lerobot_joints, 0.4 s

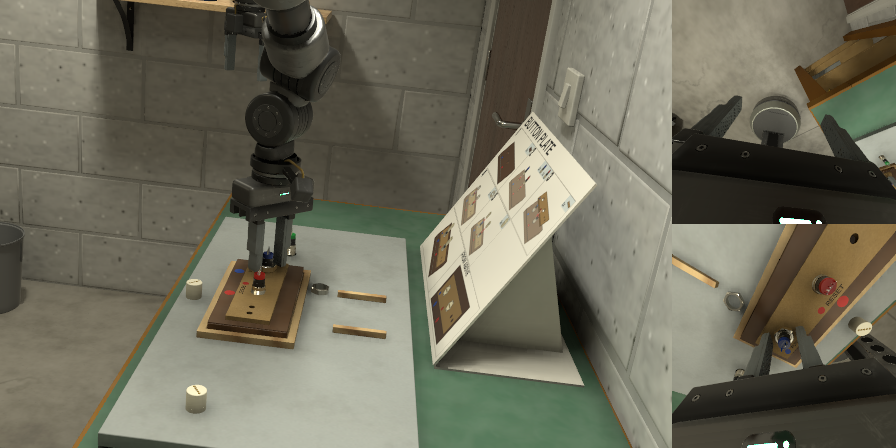R joints 70 72 -118 105 -46 -17 -153, 329 -496 59, 0 0 -100, -100 -2 0, 33. L joints 63 -14 5 30 -74 -101 83, 651 54 220, 0 0 -100, 0 -100 0, 110. Torso joints 944. Base. Camera -313 -1330 498, 64 69 -34, 76 -64 11
{"right_j1.pos": 70.0, "right_j2.pos": 71.6, "right_j3.pos": -117.6, "right_j4.pos": 105.3, "right_j5.pos": -45.5, "right_j6.pos": -17.2, "right_j7.pos": -153.1, "right_grip.pos": 30, "left_j1.pos": 63.2, "left_j2.pos": -13.7, "left_j3.pos": 5.3, "left_j4.pos": 29.7, "left_j5.pos": -73.6, "left_j6.pos": -101.4, "left_j7.pos": 83.2, "left_grip.pos": 100, "t1.pos": 943.9, "forward.pos": 0.0, "left.pos": 0.0, "turn_left.pos": 0.0}

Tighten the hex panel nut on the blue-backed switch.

{"right_j1.pos": 69.9, "right_j2.pos": 71.6, "right_j3.pos": -117.6, "right_j4.pos": 105.2, "right_j5.pos": -45.4, "right_j6.pos": -17.2, "right_j7.pos": -153.1, "right_grip.pos": 12, "left_j1.pos": 63.2, "left_j2.pos": -13.8, "left_j3.pos": 5.4, "left_j4.pos": 29.8, "left_j5.pos": -73.6, "left_j6.pos": -101.4, "left_j7.pos": 83.3, "left_grip.pos": 100, "t1.pos": 943.9, "forward.pos": 0.0, "left.pos": 0.0, "turn_left.pos": 0.0}
